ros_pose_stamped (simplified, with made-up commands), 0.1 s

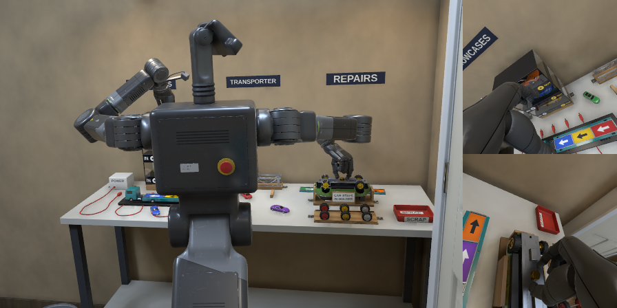R 451 -480 107, 0 0 -100, -60 -80 0, 14, tips 15 27 124, 15 67 125, 6 44 74, -10 40 66, -22 39 60. L 475 194 365, 0 0 -100, -100 0 0, 96, tips 15 12 123, 21 -106 124, 4 -106 125, -13 -107 122, -28 -104 102. Base. Camera -1241 -144 669, 96 6 -26, 5 -100 -5
right_pose: {position: {x: 0.4513, y: -0.4803, z: 0.1066}, orientation: {x: -0.949, y: 0.316, z: -0.001, w: 0.002}}
right_gripper: {position: 0.0135}
right_thumb: {thumb_x: 0.0148, thumb_y: 0.0267, thumb_z: 0.1243}
right_index: {index_x: 0.0150, index_y: 0.0668, index_z: 0.1252}
right_middle: {middle_x: 0.0063, middle_y: 0.0436, middle_z: 0.0742}
right_ring: {ring_x: -0.0096, ring_y: 0.0404, ring_z: 0.0660}
right_little: {little_x: -0.0215, little_y: 0.0391, little_z: 0.0595}
left_pose: {position: {x: 0.4750, y: 0.1942, z: 0.3653}, orientation: {x: 0.707, y: -0.707, z: -0.002, w: 0.001}}
left_gripper: {position: 0.0960}
left_thumb: {thumb_x: 0.0151, thumb_y: 0.0120, thumb_z: 0.1231}
left_index: {index_x: 0.0211, index_y: -0.1057, index_z: 0.1242}
left_middle: {middle_x: 0.0040, middle_y: -0.1062, middle_z: 0.1253}
left_ring: {ring_x: -0.0125, ring_y: -0.1069, ring_z: 0.1215}
left_little: {little_x: -0.0281, little_y: -0.1044, little_z: 0.1022}
base: {forward: 0.0000, left: 0.0000, turn_left: 0.000}

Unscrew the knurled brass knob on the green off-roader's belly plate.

right_pose: {position: {x: 0.4512, y: -0.4794, z: 0.1034}, orientation: {x: -0.940, y: 0.341, z: 0.000, w: 0.002}}
right_gripper: {position: 0.0136}
right_thumb: {thumb_x: 0.0147, thumb_y: 0.0265, thumb_z: 0.1243}
right_index: {index_x: 0.0148, index_y: 0.0662, index_z: 0.1252}
right_middle: {middle_x: 0.0062, middle_y: 0.0437, middle_z: 0.0745}
right_ring: {ring_x: -0.0096, ring_y: 0.0405, ring_z: 0.0654}
right_little: {little_x: -0.0213, little_y: 0.0391, little_z: 0.0596}
left_pose: {position: {x: 0.4755, y: 0.1943, z: 0.3651}, orientation: {x: 0.707, y: -0.707, z: -0.002, w: 0.001}}
base: {forward: -0.0002, left: 0.0001, turn_left: 0.000}
